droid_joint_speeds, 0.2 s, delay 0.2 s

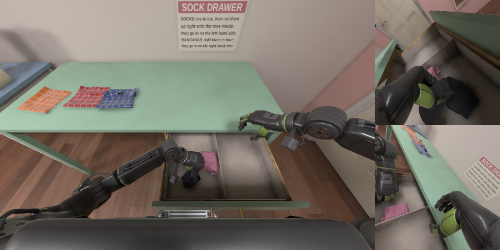R joints 63 87 -71 134 75 -41 12, 383 -243 276, 11 10 -99, 77 62 15, 42, tips 15 18 125, 21 76 125, 4 75 125, -13 76 122, -27 78 109. L joints 24 21 -59 107 49 -67 -30, 305 -41 60, 1 -1 -100, 0 100 -1, 11, tips 14 -26 126, 22 -52 126, 1 -51 127, -13 -49 122, -27 -49 109. Torso joints 370. Base. Head 0 52. Camera 96 -2 694, 62 0 -79, 0 -100 0

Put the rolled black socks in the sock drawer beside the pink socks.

[0.00, 0.00, 0.00, 0.00, 0.00, 0.00, 0.00, 0.56, 0.000, 0.000, 0.000, 0.000, 0.000, 0.000, 0.000, 0.000, 0.000, 0.000, 0.000, 0.000, 0.000, 0.000, 0.000, -0.10, 0.04, 0.05, -0.07, 0.14, 0.27, -0.18, 1.00, 0.000, 0.000, 0.000, 0.000, 0.000, 0.000, 0.000, 0.000, 0.000, 0.000, 0.000, 0.000, 0.000, 0.000, 0.000, 0.000, 0.000, 0.000, 0.00, 0.00, 0.00]
